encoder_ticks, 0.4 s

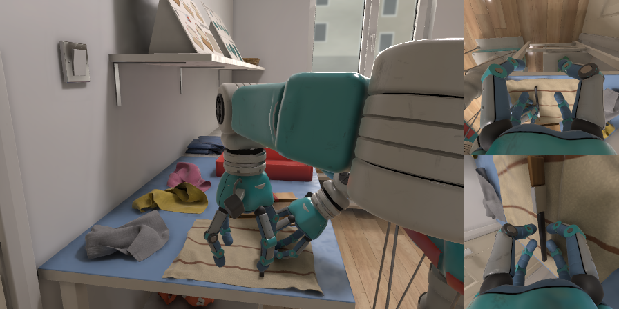R joints 98 11 -93 113 43 -101 -6, 402 33 27, 73 -3 -68, -44 73 -51, 26, tips 0 -20 123, 20 0 123, 0 20 123, -19 0 123. L joints 94 62 -76 111 -80 87 110, 443 208 111, -1 1 -100, 74 67 0, 70, tips 0 42 123, 41 0 123, 0 -42 123, -41 0 123. Torso joints 296. Base. Camera 405 646 371, 12 -96 -24, -99 -13 0
3157,2172,986,3336,2543,901,1977,26,0,-20,123,20,0,123,0,20,123,-19,0,123,3114,2759,1187,3309,1137,3042,3302,70,0,42,123,41,0,123,0,-42,123,-41,0,123,296,0,0,2048

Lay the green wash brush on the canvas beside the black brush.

3177,2378,1124,3470,2742,977,1823,26,0,-20,123,21,0,123,0,19,123,-20,0,123,3112,2758,1186,3309,1136,3040,3301,71,0,42,123,42,0,123,0,-42,123,-42,0,123,298,0,0,2048
